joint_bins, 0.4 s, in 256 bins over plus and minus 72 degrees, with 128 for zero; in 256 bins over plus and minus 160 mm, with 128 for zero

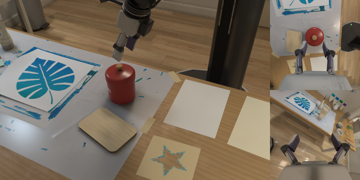R joints 116 39 92 72 -50 -2, 615 -341 1004, 51 73 -46, 85 -33 42, 96. L joints 124 36 105 2 -11 -85, 529 380 938, 21 -26 -94, -79 -62 0, 50. Torso joints 766. Camera 685 1013 1364, -21 -72 -66, -95 31 -4

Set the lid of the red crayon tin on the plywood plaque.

128 128 128 128 128 128 255 118 122 123 172 129 88 134 128
